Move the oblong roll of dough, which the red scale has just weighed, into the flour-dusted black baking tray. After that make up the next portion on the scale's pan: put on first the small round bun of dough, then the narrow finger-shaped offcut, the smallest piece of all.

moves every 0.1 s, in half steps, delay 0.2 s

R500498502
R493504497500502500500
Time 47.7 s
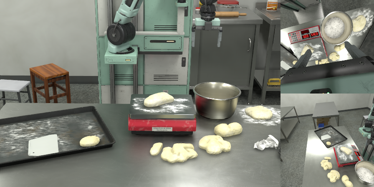C522 R578622699500600500600500496110e510535742

R482510493500506500500
R467518486500512500500
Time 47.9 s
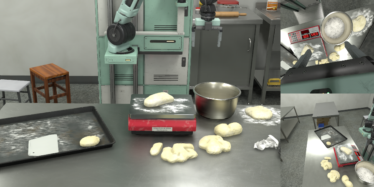C522 R577623699500600500600500496110e509535742

R453526478500516500500
R440536471500524500500
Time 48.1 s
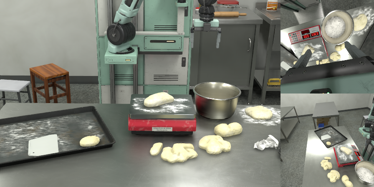C522 R574624698500600500600500492110e508534741

R426546465500534500500
R419552460500542500500
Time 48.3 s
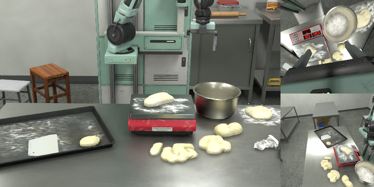C522 R568628695500600500599500485110e506534741

R415554459500546500500
R413554457500548500500
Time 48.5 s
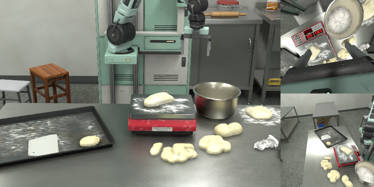C522 R560633691500600500596500470110e504533740

R413554457498548500500
R415554457498548502500
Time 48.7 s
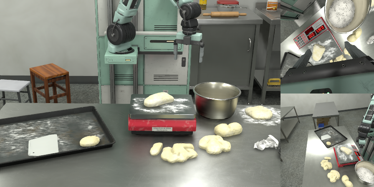C522 R551639686501600500589500454110e503533738

R415554459500548502500
R417554459500544500500
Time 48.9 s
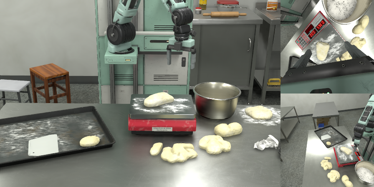C522 R542645682500600500580500440110e502534736

R421552460500538500500
R431548466500532500500
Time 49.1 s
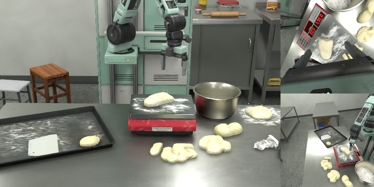C522 R536649678500600500572500430110e502534734

R442542472498524500500
R460532481498514500500
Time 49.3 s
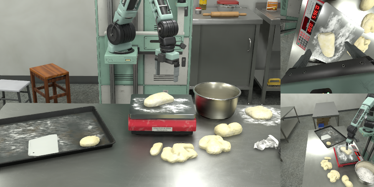C522 R526656673500600501560500420110e502537728

R475522488
R487512496
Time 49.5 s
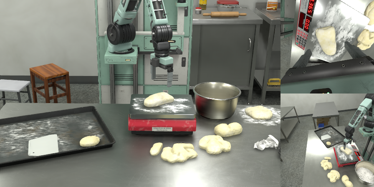C522 R522659672500600500556500417110e502537727

hold
R500500500
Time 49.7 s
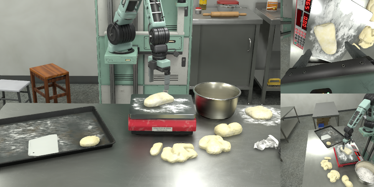C522 R520661671500600500555500416110e502538724

hold
hold
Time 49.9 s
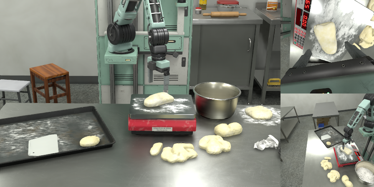C522 R520662670500600500555500416110e502539724

R500498502
hold
R501498504
R501496504
hold
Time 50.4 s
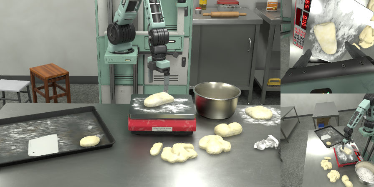C522 R520662670500600500555500416110e502539724

hold
R500502502
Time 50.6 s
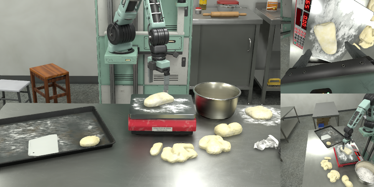C522 R520661671500600500555500416110e502538724

R502512502500498500500
R503526504500496500500
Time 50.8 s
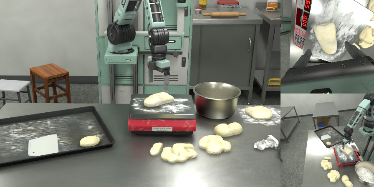C522 R520661671500600500555500416110e502538724

R503542504500492500500
R501554504500490500500
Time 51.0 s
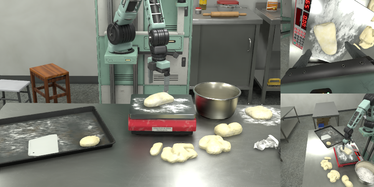C522 R520663671500600500555500417110e502539724

R500556502
R500552502500496500500
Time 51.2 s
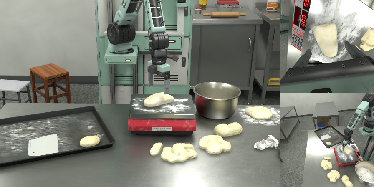C522 R520670671500600500559500419110e504542719

R502544502
R500536502
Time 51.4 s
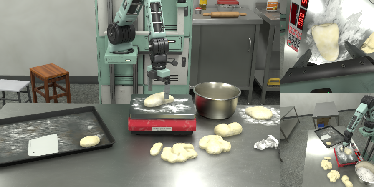C522 R520675671500600500560500420110e506545715

R500526502
R500518502
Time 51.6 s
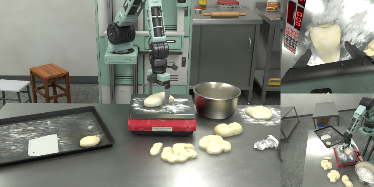C522 R520679671500600500560500420110e507547713

hold
hold
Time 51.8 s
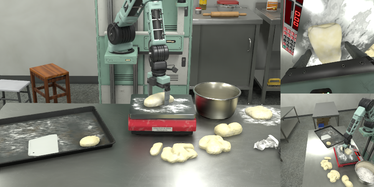C522 R520681671500600500560500420110e507548711

R500498502
R500498502500500500460
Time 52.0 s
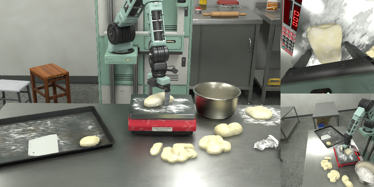C522 R520682671500600500560500420110e507549711

R500498502500500500460
R500498502500500500460
hold
R500500502500500500466
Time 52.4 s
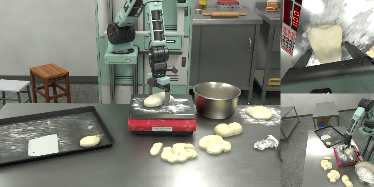C522 R520681671500600500560500420099e507549711

hold
hold
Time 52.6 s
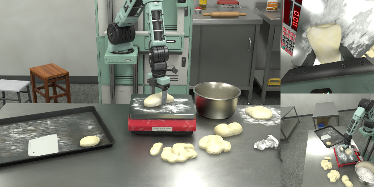C522 R520681671500600500560500420071e507549711

hold
hold
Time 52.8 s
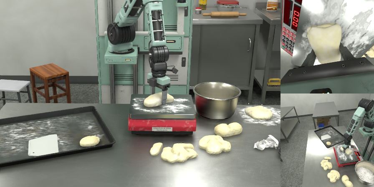C522 R520682671500600500560500420056e507549711

hold
hold
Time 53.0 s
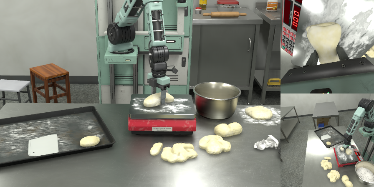C522 R520682671500600500560500420053e507549711

hold
R500484502
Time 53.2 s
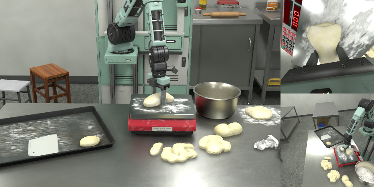C522 R520682671500600500560500420053e507549711

R500468502
R500450500
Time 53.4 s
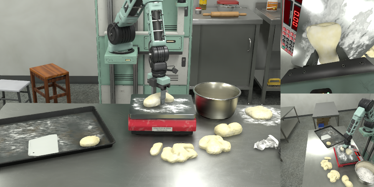C522 R520682671500600500560500420052e507549711

R500440500
R500440502
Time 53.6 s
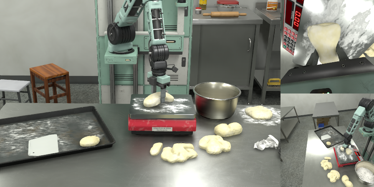C522 R520678671500600500560500420052e506546714

R500454502
R500474502
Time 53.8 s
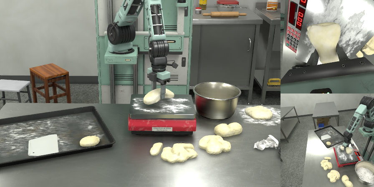C522 R520672671500600500560500420051e504542718

hold
hold
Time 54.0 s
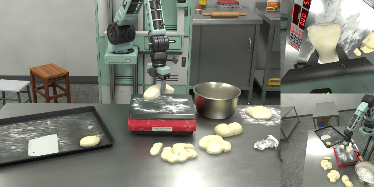C522 R520668671500600500560500420051e504541720

hold
hold
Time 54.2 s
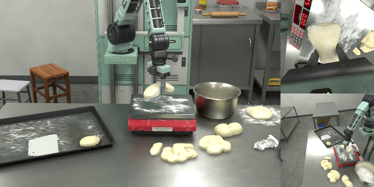C522 R520668671500600500560500420051e503541720

hold
R486496501
